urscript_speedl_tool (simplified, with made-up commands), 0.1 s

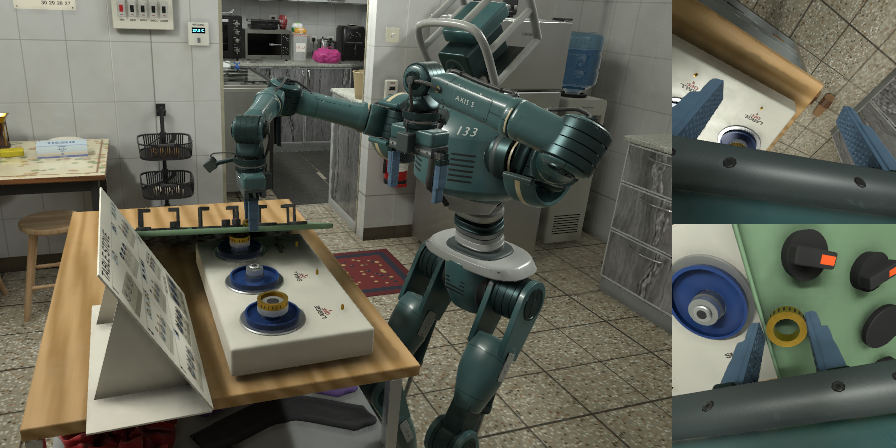R -170 467 1243, 1 100 2, -30 -1 95, 40. L 167 334 1107, 0 100 0, 62 0 -79, 110. Base. Camera 632, 1 35 94, 100 -4 0

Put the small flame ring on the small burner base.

right: speedl(in_tool([0.028, -0.231, 0.021, 0.00, 0.00, 0.00]), a=5)
right: rq_move(194)
left: speedl(in_tool([0.000, 0.000, 0.000, 0.00, 0.00, 0.00]), a=5)
left: rq_move(0)
set_base([0.000, 0.000, 0.01])
